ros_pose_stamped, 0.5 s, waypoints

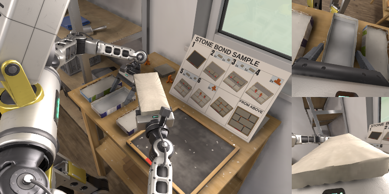R 382 89 234, 9 98 17, 100 -9 0, 52. L 303 342 30, -57 -29 -77, -45 89 0, 102. Base. Camera 234 -462 726, 18 73 -66, 97 -24 0
right_pose: {position: {x: 0.3818, y: 0.0894, z: 0.2336}, orientation: {x: -0.478, y: -0.435, z: -0.563, w: 0.515}}
right_gripper: {position: 0.0523}
left_pose: {position: {x: 0.3026, y: 0.3419, z: 0.0299}, orientation: {x: 0.219, y: -0.914, z: 0.080, w: 0.333}}
left_gripper: {position: 0.1017}
base: {forward: 0.0000, left: 0.0000, turn_left: 0.000}

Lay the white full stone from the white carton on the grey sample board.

right_pose: {position: {x: 0.3814, y: 0.0893, z: 0.2346}, orientation: {x: -0.477, y: -0.434, z: -0.564, w: 0.515}}
left_pose: {position: {x: 0.3598, y: 0.3394, z: 0.1220}, orientation: {x: 0.350, y: -0.869, z: 0.074, w: 0.341}}
left_gripper: {position: 0.1047}
